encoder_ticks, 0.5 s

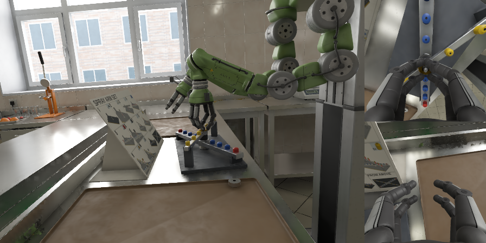R joints -2 -8 51 80 143 104 -116, 628 -199 149, 61 -6 -79, -10 -100 0, 35, tips 18 -25 147, 18 25 147, -18 26 147, -18 -25 147. L joints -16 -10 70 56 111 158 158, 490 79 109, 0 0 -100, -86 -51 0, 0, tips 19 4 146, 18 -7 146, -18 -9 146, -18 12 147. Torso joints 738. Base. Camera 537 1016 327, 3 -98 -20, -100 -2 -7
2026,1962,2631,2957,3673,3234,725,35,18,-25,147,18,25,147,-18,26,147,-18,-25,147,1862,1936,2846,2689,3310,3847,3842,0,19,4,146,18,-7,146,-18,-9,146,-18,12,147,738,0,0,2048

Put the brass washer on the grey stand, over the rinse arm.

2026,1962,2632,2957,3672,3235,724,34,18,-26,147,18,26,147,-18,26,147,-18,-25,147,1864,1935,2842,2690,3312,3846,3843,3,19,10,145,18,-10,146,-18,-12,146,-18,15,147,738,0,0,2048
